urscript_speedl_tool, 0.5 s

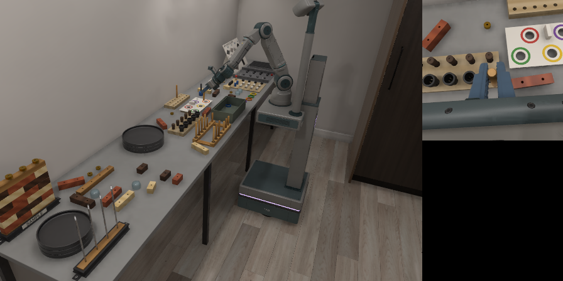R -27 763 2005, -65 70 28, 40 0 92, 11. Base. Camera 980, 2 50 87, 100 -3 0

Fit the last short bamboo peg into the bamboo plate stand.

speedl(in_tool([-0.167, -0.130, -0.035, 0.00, 0.00, 0.00]), a=5)
rq_move(255)
set_base([0.000, 0.000, 0.000])
